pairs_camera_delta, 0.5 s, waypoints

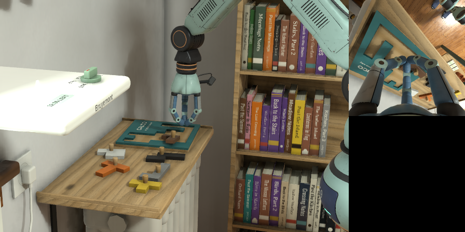R 30 15 1732, -3 95 30, 0 30 -95, 2, tips 0 -10 145, 8 4 145, -8 4 144. Camera 1443, 1 -95 -31

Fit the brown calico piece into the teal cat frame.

position x=-6 y=-9 z=-11 rotation rx=-1.4 ry=+0.4 rz=+0.4 grip=+18 thumb thumb_x=+0 thumb_y=-11 thumb_z=+2 index index_x=+10 index_y=+6 index_z=+2 middle middle_x=-10 middle_y=+6 middle_z=+2
